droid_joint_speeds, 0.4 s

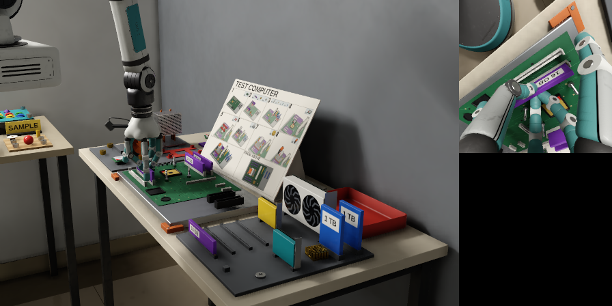R joints -22 59 108 1 11 28, 484 169 61, 2 1 -100, 99 -14 2, 3, tips 0 -8 145, 89 -29 145, 5 8 145, -6 8 146, -89 -29 146. Torso joints 863. Base. Camera -219 -1173 555, 58 76 -29, 80 -60 0

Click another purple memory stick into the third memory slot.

[0.00, 0.07, -0.04, 0.00, -0.02, 0.00, 0.79, 0.000, 0.000, -0.003, 0.000, 0.000, 0.000, -0.003, 0.004, 0.002, 0.003, 0.002, 0.001, 0.000, 0.000, 0.000, -0.001, -0.001, 0.000, -0.001]
